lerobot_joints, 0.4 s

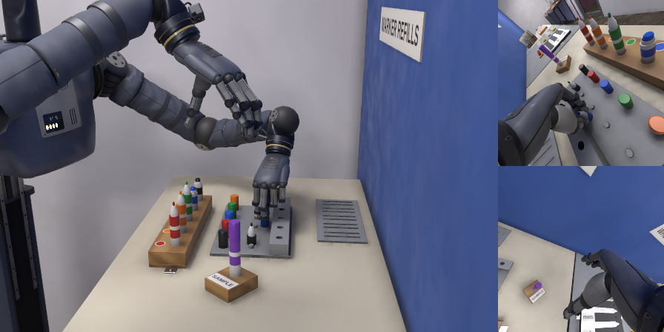R joints 97 34 -67 98 -114 98 -123, 580 -131 324, 0 0 -100, 100 0 0, 96, tips 15 -12 123, 21 106 124, 4 106 125, -13 107 122, -28 104 102. L joints 42 37 -33 90 82 -87 -55, 529 185 42, 0 0 -100, -7 100 0, 8, tips 15 -35 125, 24 -56 126, 6 -61 126, -10 -40 64, -21 -40 58. Torso joints 701. Base. Camera 945 -867 517, -38 87 -31, 92 39 -1
{"right_j1.pos": 96.8, "right_j2.pos": 34.2, "right_j3.pos": -67.1, "right_j4.pos": 98.2, "right_j5.pos": -113.8, "right_j6.pos": 97.7, "right_j7.pos": -122.7, "right_grip.pos": 100, "right_thumb_x.pos": 15.0, "right_thumb_y.pos": -12.0, "right_thumb_z.pos": 123.1, "right_index_x.pos": 21.1, "right_index_y.pos": 105.6, "right_index_z.pos": 124.2, "right_middle_x.pos": 4.0, "right_middle_y.pos": 106.3, "right_middle_z.pos": 125.3, "right_ring_x.pos": -12.5, "right_ring_y.pos": 106.7, "right_ring_z.pos": 121.6, "right_little_x.pos": -28.1, "right_little_y.pos": 104.4, "right_little_z.pos": 102.2, "left_j1.pos": 42.1, "left_j2.pos": 36.7, "left_j3.pos": -33.2, "left_j4.pos": 89.7, "left_j5.pos": 81.9, "left_j6.pos": -87.4, "left_j7.pos": -54.6, "left_grip.pos": 9, "left_thumb_x.pos": 14.8, "left_thumb_y.pos": -35.2, "left_thumb_z.pos": 124.7, "left_index_x.pos": 24.1, "left_index_y.pos": -56.4, "left_index_z.pos": 126.1, "left_middle_x.pos": 6.3, "left_middle_y.pos": -60.7, "left_middle_z.pos": 125.6, "left_ring_x.pos": -10.1, "left_ring_y.pos": -40.3, "left_ring_z.pos": 64.0, "left_little_x.pos": -21.4, "left_little_y.pos": -39.6, "left_little_z.pos": 58.0, "t1.pos": 700.9, "forward.pos": 0.0, "left.pos": 0.0, "turn_left.pos": 0.0}

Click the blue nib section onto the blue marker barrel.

{"right_j1.pos": 96.8, "right_j2.pos": 34.3, "right_j3.pos": -67.1, "right_j4.pos": 98.2, "right_j5.pos": -113.8, "right_j6.pos": 97.8, "right_j7.pos": -122.7, "right_grip.pos": 100, "right_thumb_x.pos": 14.9, "right_thumb_y.pos": -12.0, "right_thumb_z.pos": 123.1, "right_index_x.pos": 21.1, "right_index_y.pos": 105.6, "right_index_z.pos": 124.3, "right_middle_x.pos": 3.9, "right_middle_y.pos": 106.3, "right_middle_z.pos": 125.3, "right_ring_x.pos": -12.6, "right_ring_y.pos": 106.7, "right_ring_z.pos": 121.6, "right_little_x.pos": -28.2, "right_little_y.pos": 104.3, "right_little_z.pos": 102.2, "left_j1.pos": 42.8, "left_j2.pos": 37.1, "left_j3.pos": -32.8, "left_j4.pos": 91.3, "left_j5.pos": 82.5, "left_j6.pos": -88.4, "left_j7.pos": -52.9, "left_grip.pos": 0, "left_thumb_x.pos": 15.8, "left_thumb_y.pos": -41.5, "left_thumb_z.pos": 123.2, "left_index_x.pos": 23.9, "left_index_y.pos": -54.1, "left_index_z.pos": 125.8, "left_middle_x.pos": 6.2, "left_middle_y.pos": -57.5, "left_middle_z.pos": 124.5, "left_ring_x.pos": -10.2, "left_ring_y.pos": -40.3, "left_ring_z.pos": 61.1, "left_little_x.pos": -20.9, "left_little_y.pos": -39.5, "left_little_z.pos": 55.6, "t1.pos": 700.9, "forward.pos": -0.1, "left.pos": 0.0, "turn_left.pos": 0.0}
